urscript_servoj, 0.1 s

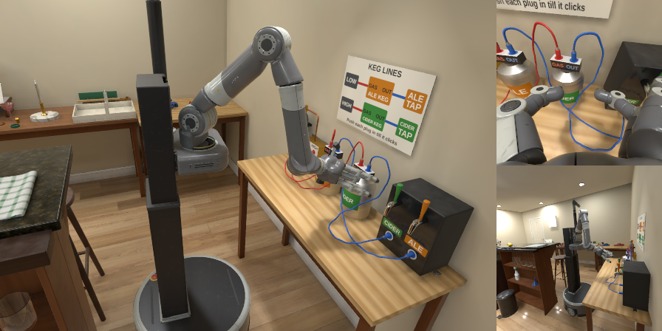R joints 36 38 -6 127 -40 -73 127, 619 -217 1029, 90 21 -38, 22 -97 0, 51, tips 0 -38 160, 30 125 157, 0 36 161, -30 124 157. Torso joints 834. Base. Camera -102 -1112 1610, 28 84 -47, 95 -30 4
servoj([0.6248, 0.6612, -0.1090, 2.2087, -0.6942, -1.2806, 2.2203])
rq_move(170)
set_thumb([0.000, -0.038, 0.160])
set_index([0.030, 0.125, 0.157])
set_middle([0.000, 0.036, 0.161])
set_ring([-0.030, 0.124, 0.157])
set_torso([0.834])
set_base([0.000, 0.000, 0.0000])

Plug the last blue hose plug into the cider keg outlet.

servoj([0.6118, 0.5731, -0.1655, 2.2940, -0.7306, -1.1592, 2.2224])
set_thumb([0.000, -0.038, 0.159])
set_base([0.000, 0.000, -0.0002])
